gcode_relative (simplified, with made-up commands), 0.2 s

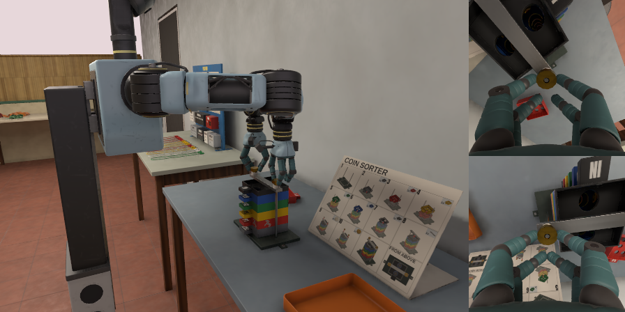R 495 -98 220, 0 0 -100, 17 99 0, 23, tips 19 -19 131, 19 20 131, -19 7 127, -19 -7 127. L 494 80 220, -1 0 -100, -77 64 0, 26, tips 19 20 131, 19 -22 132, -19 -15 131, -19 15 131. Base. Camera -83 -973 567, 41 88 -25, 90 -43 -2

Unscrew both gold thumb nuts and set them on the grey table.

T1 G91 G1 X0.0 Y0.0 Z0.0 A0.0 B0.4 C0.3 S6.7
T1 M100 (thumb) 0.0 11.3 -9.5
T1 M100 (index) 0.0 -13.4 -18.4
T1 M100 (middle) 0.0 -11.5 -14.6
T1 M100 (ring) 0.0 11.5 -14.6
T2 G91 G1 X0.0 Y0.0 Z0.0 A0.0 B0.0 C0.0 S7.1
T2 M100 (thumb) 0.0 -26.7 -17.8
T2 M100 (index) 0.0 36.2 -30.2
T2 M100 (middle) 0.0 36.1 -30.3
T2 M100 (ring) 0.0 -36.1 -30.3
